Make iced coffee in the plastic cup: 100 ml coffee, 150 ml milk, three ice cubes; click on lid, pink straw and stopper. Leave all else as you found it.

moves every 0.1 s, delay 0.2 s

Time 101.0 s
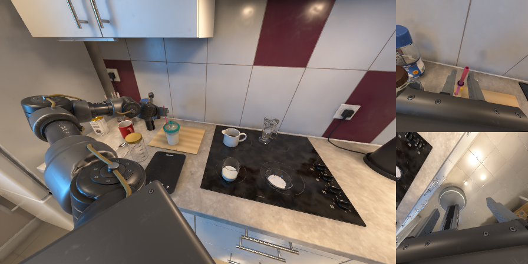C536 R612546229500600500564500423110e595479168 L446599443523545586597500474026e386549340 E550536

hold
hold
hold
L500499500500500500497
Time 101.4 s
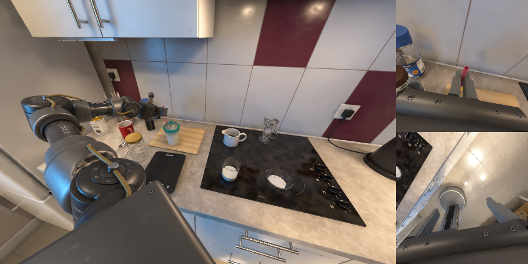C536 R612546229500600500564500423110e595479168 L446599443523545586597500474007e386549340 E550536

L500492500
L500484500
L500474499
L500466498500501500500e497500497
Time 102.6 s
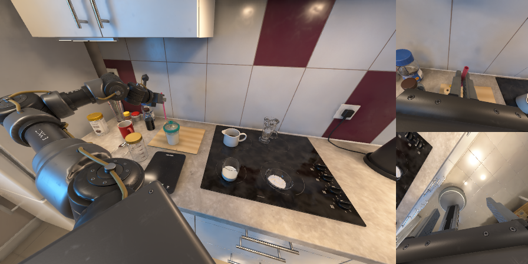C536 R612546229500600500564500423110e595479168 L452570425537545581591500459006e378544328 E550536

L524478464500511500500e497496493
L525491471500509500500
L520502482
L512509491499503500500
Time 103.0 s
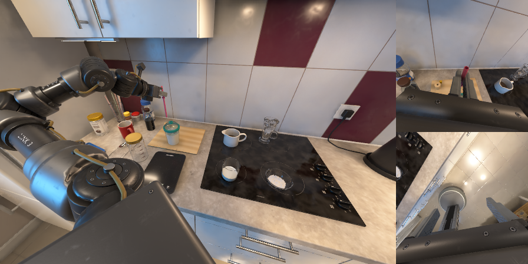C536 R612546230500600500564500423110e595479168 L461558408549545574583500445006e376542324 E550536

L505509497
L501505499500501500500
hold
hold
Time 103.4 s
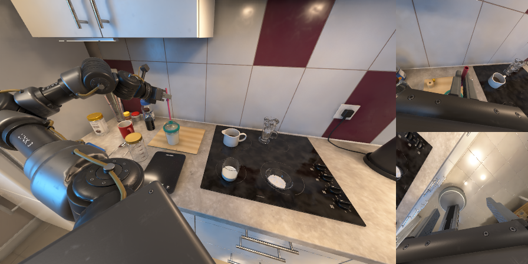C536 R612546229500600500564500423110e595479167 L464561406551546573582500443006e377543325 E550536

hold
hold
hold
L500504500
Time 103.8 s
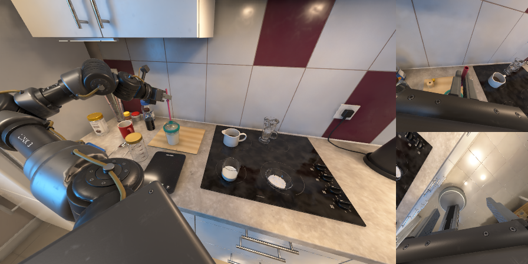C536 R612546229500600500564500423110e595479168 L464561406551546573582500443006e376543325 E550536

L500508499
L500509499
L500508499
hold
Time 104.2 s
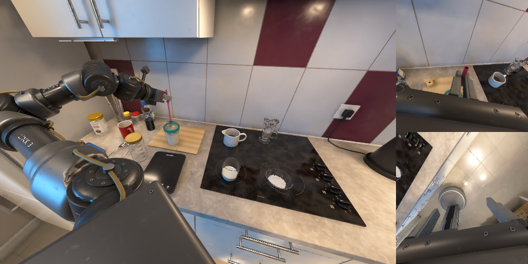C536 R612546229500600500564500423110e595479168 L464563405551546573582500443006e376543324 E550536

hold
hold
hold
hold
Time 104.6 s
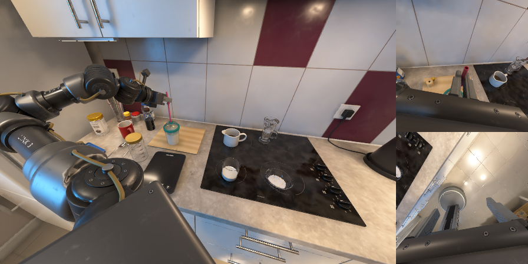C536 R612546229500600500564500423110e595479167 L464565405551546573582500443006e376544324 E550536

L500510500
L500522500
L500536500
L500544500
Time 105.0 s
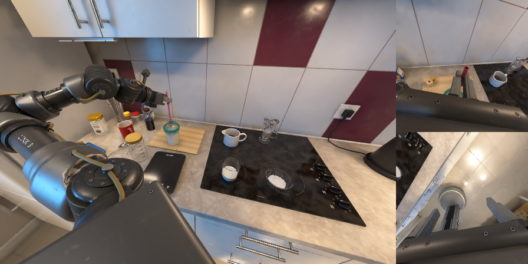C536 R612546229500600500564500423110e595479168 L464568405551546573582500443006e376545324 E550536

L500546499
L500540499
L500531499
L500522500e499512500
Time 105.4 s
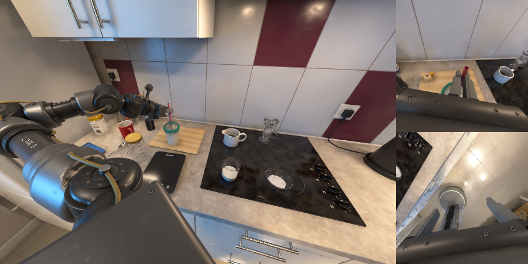C536 R612546229500600500564500423110e595479167 L464583405551546573582500443006e375550322 E550536

L500516499e499510499
L500514499
L500517499
L500520500
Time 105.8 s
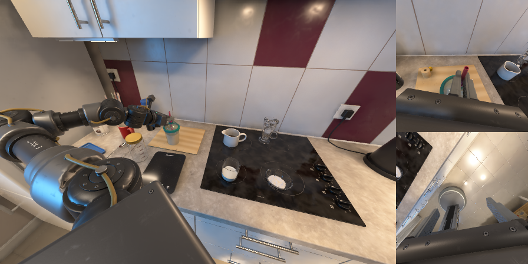C536 R612546230500600500564500423110e595480168 L464590406551544574582500443006e374553322 E550536

L500522501
L500521501
L500514500
L500507500
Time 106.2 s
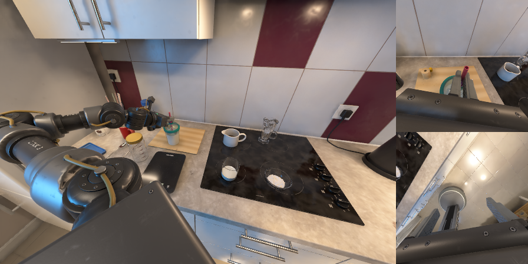C536 R612546230500600500564500423110e595480169 L464591407551542575582500443007e374554323 E550536

L500502500
L500499500
L500498499
hold
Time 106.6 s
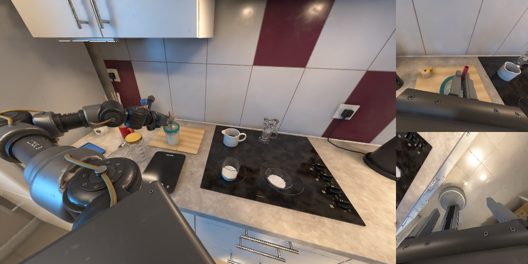C536 R612546229500600500564500423110e595479167 L464590405551544574582500443006e374553322 E550536

hold
hold
hold
L500499500500500500509
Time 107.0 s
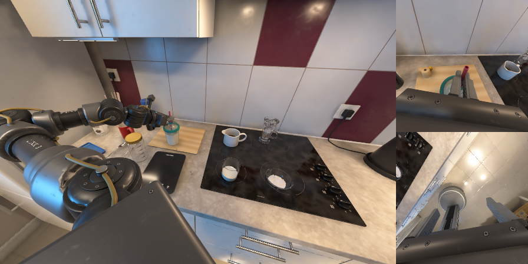C536 R612546229500600500564500423110e595479167 L464590405551546573582500443006e374552322 E550536

L500500499
hold
L499500498
L495496493
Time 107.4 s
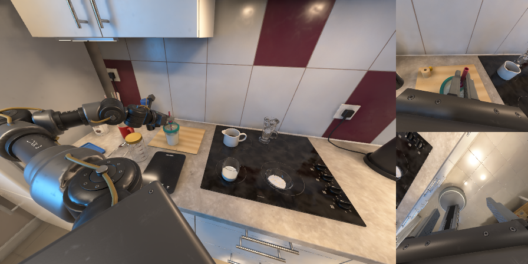C536 R612546229500600500564500423110e595479168 L464590405551546573582500443015e374552322 E550536

L490491485
L483485475
L479482469
L482484473
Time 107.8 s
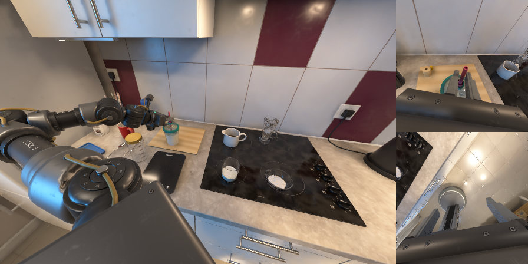C536 R612546229500600500564500423110e595479167 L462588402551546573582500443015e372550316 E550536

L488489482
L495495492500500500500
hold
hold
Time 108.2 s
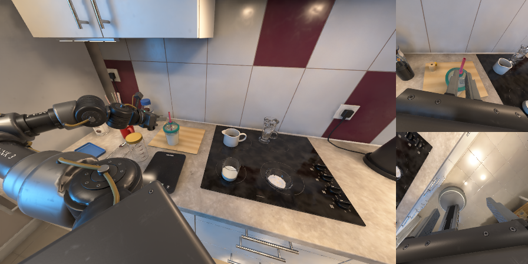C536 R612546230500600500564500423110e595479168 L455583393551546573582500443015e369547306 E550536

hold
hold
L494496497
L487492494e496501483
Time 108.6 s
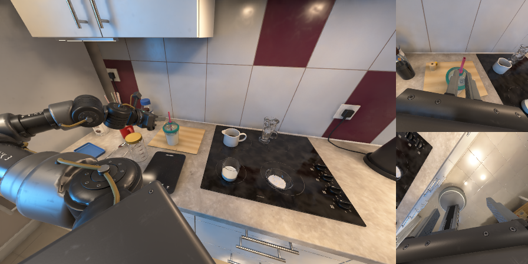C536 R612546229500600500564500423110e595479168 L455583392551546573582500443015e368547305 E550536

L474485489
L463478484
L454472480
L451470478e497500445
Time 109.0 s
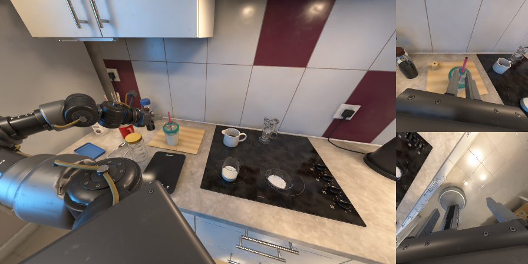C536 R612546229500600500564500423110e595479167 L448579390551546573582500443015e366546294 E550536

L450470479e497529459
L453473480e497550477
L460477484e499550494
L467482487e500532500
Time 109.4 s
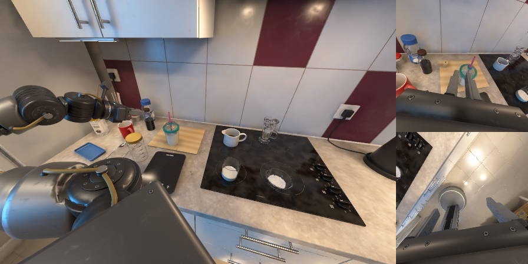C536 R612546230500600500564500423110e595480168 L430567382551545573582500443015e365554278 E550536

L478487491e501517501
L487492494e500507502
L495496498e500503503
hold
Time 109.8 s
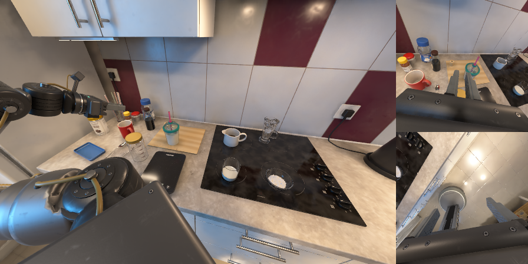C536 R612546229500600500564500423110e595480168 L418561377551545573582500443015e365564277 E550536

L500499501
hold
hold
L501499501500500499500
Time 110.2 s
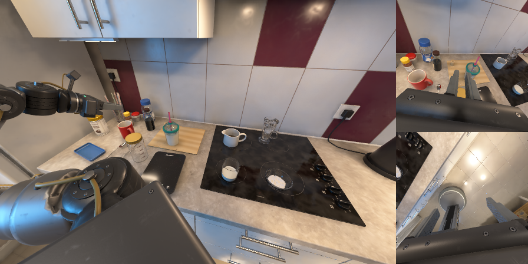C536 R612546229500600500564500423110e595480167 L417560377551546573582500443015e365564277 E550536

L506497509500501495500e499499508
L515493524499502489500e499496520
L524490542497504482500e500493535
L530489556495504476500e502490545
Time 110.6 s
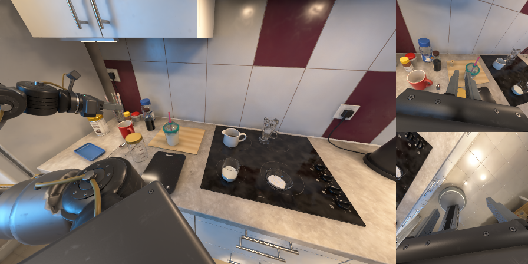C536 R612546230500600500564500423110e595480168 L420559380555542572581494442015e365563281 E550536

L533492566494503472500e504492553
L533497571493502472500e509491556
L530504569492501474500e512493556
L525509562492499478500e514495550
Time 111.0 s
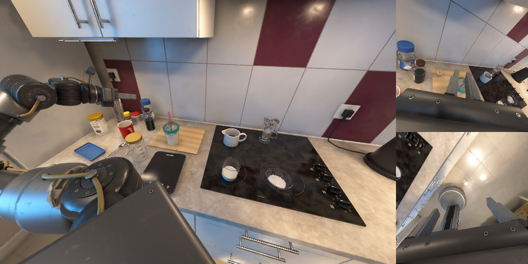C536 R612546229500600500564500423110e595479168 L430555400568529567573467440015e367559300 E550536

L521512551493499482500e513498543
L514511536496499488500e512499529
L507507520498499494500
hold
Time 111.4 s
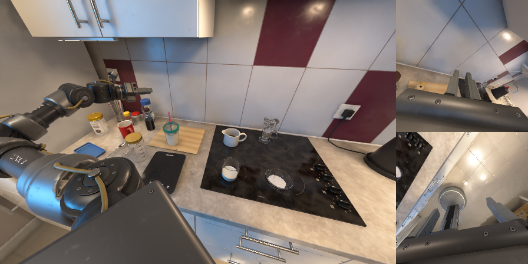C536 R612546229500600500564500423110e595479167 L440559423575516564560443444015e372557317 E550536

hold
L500499499
hold
hold
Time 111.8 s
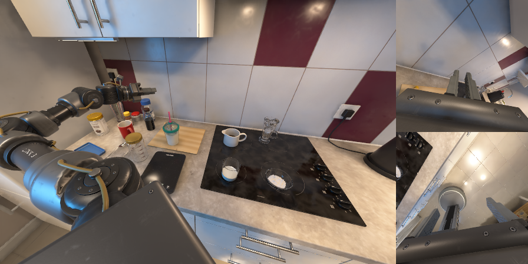C536 R612546229500600500564500423110e595479168 L441560426575515565559440445015e373557319 E550536

hold
L500500500
L501503501
L502509505498501500500e503505507
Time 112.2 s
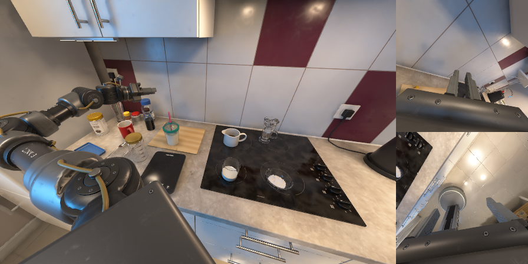C536 R612546229500600500564500423110e595479168 L441560426575515565559440445015e373557319 E550536

L505516509497503500500e506512514
L508522513495505500500e510516521
L512527515495507501500e514519526
L517528516494509501500e519519531
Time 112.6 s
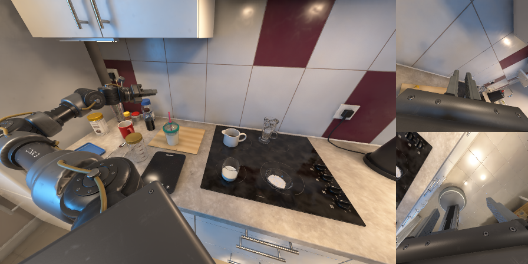C536 R612546230500600500564500423110e595480168 L442565429577516562557439445015e375561323 E550536

L522525515494511500500e522515535
L526519513494512500500e525510536
L528512511494513500500e528505538
L528503509495513500500e529498537
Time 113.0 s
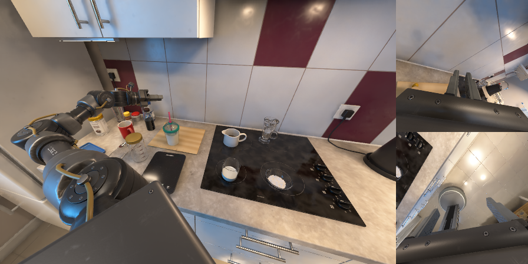C536 R612546229500600500564500423110e595480167 L449575434584521551550435444015e383567336 E550536

L526495506496512499500e528494533
L522488503497511499500e526489528
L517484501498509498500e521488523
L513483499499508498500e517487518
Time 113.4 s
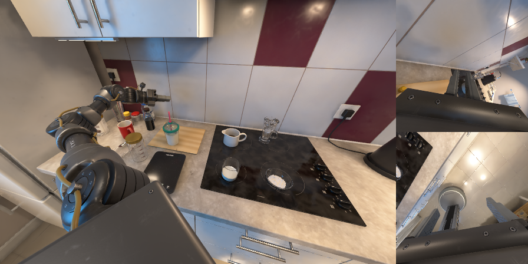C536 R612546229500600500564500423110e595479167 L460576437591523535540431440015e394566348 E550536

L509484499499506498500e514488513
L505488499e509492509
L502493500500502500500
hold
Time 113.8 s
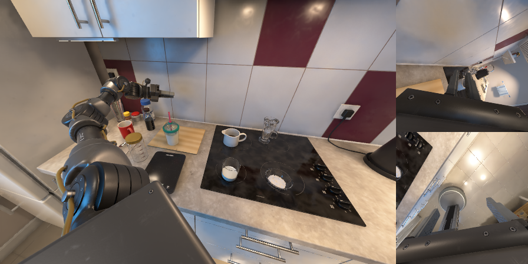C536 R612546229500600500564500423110e595479168 L464569437595521525532429438015e399562354 E550536

hold
hold
hold
hold
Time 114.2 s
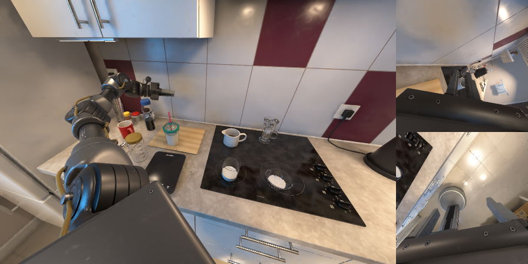C536 R612546229500600500564500423110e595480167 L464569437595521524532429437015e400561355 E550536

hold
hold
hold
hold
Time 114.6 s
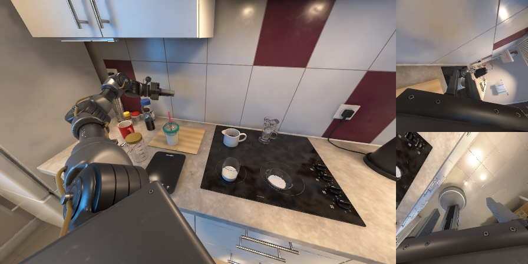C536 R612546229500600500564500423110e595480167 L465569437595521524532429437015e400561355 E550536

hold
hold
hold
hold
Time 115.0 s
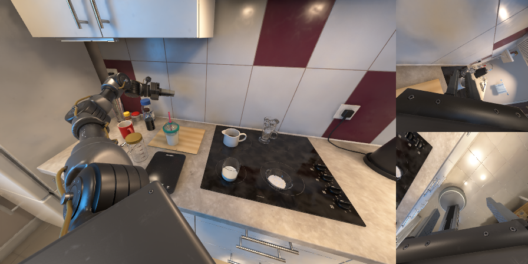C536 R612546229500600500564500423110e595480167 L465569437595521524532429437015e400561355 E550536

hold
hold
hold
hold
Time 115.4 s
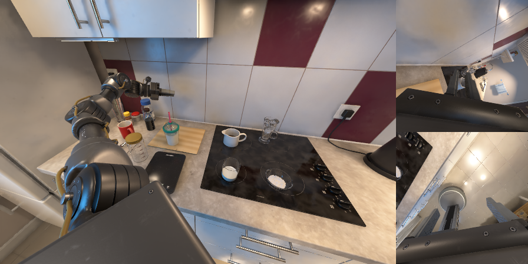C536 R612546229500600500564500423110e595480167 L464569437595521524532429437015e400561355 E550536

hold
hold
hold
hold
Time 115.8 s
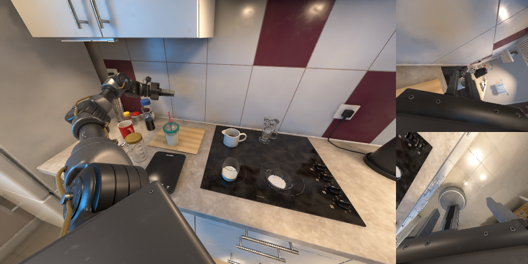C536 R612546229500600500564500423110e595480167 L464569437595521524532429437015e400561355 E550536

hold
hold
hold
hold
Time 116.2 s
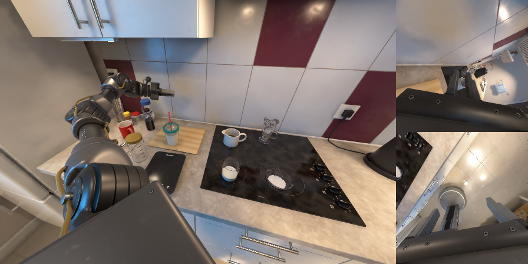C536 R612546229500600500564500423110e595480167 L464569437595521524532429437015e400561355 E550536

hold
hold
hold
hold
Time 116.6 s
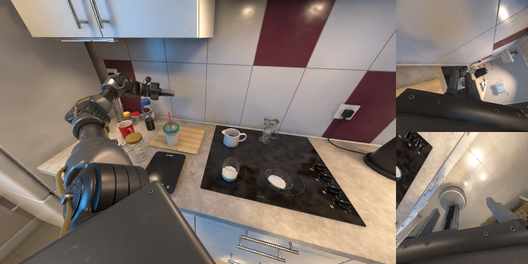C536 R612546229500600500564500423110e595480167 L464569437595521524532429437015e400561355 E550536

hold
hold
hold
hold
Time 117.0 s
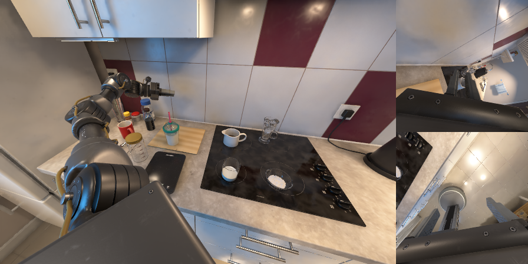C536 R612546229500600500564500423110e595480167 L464569437595521524532429437015e400561355 E550536

hold
hold
hold
hold
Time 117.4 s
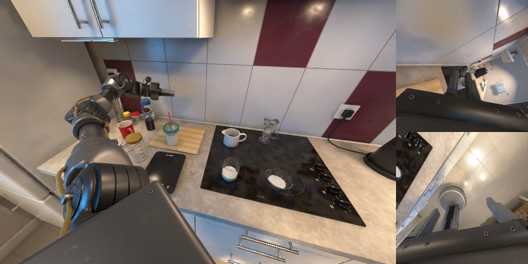C536 R612546229500600500564500423110e595480167 L464569437595521524532429437015e400561355 E550536

hold
hold
hold
hold
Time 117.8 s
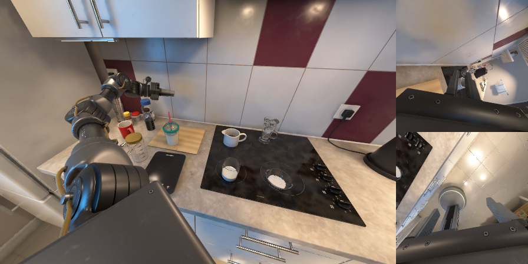C536 R612546229500600500564500423110e595480167 L464569437595521524532429437015e400561355 E550536

hold
L499504500500500504518
L498511502500500508500
L495523504499500517500
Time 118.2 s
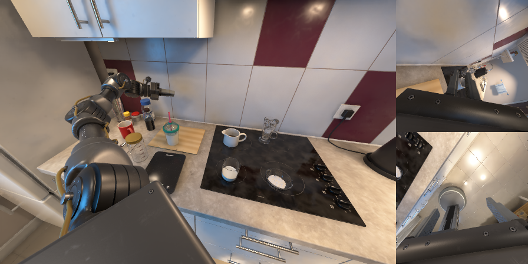C536 R612546229500600500564500423110e595479167 L464569437595521524532429437015e400560355 E550536

L492534505499500525500
L490543506499500533500
L488549507498501538500
L485551507497502540500
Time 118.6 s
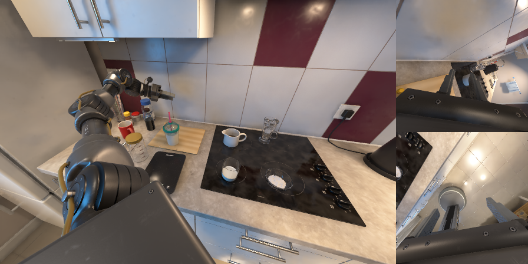C536 R612546229500600500564500423110e595480167 L462581439584549524552441438033e407553360 E550536

L483550507497503540500
L483547507496503538500
L484542506496503536500
L486535505496503531500
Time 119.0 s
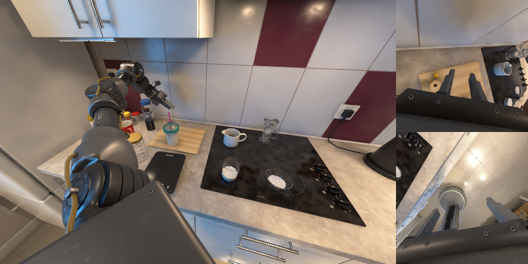C536 R612546229500600500564500423110e595480168 L455600442549585519572472437033e424544368 E550536

L488529504497502525500e541497511
L492520503498502518500e530501508
L494513502499501512500e520501504
L496507501499501507500e513503504
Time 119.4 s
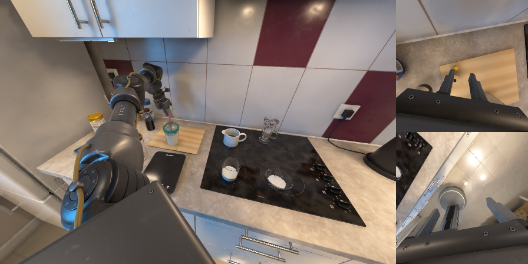C536 R612546229500600500564500423110e595479167 L451612444518597514576495435033e439542372 E550536

L498503500e506502502
L500501500500500501500
hold
hold
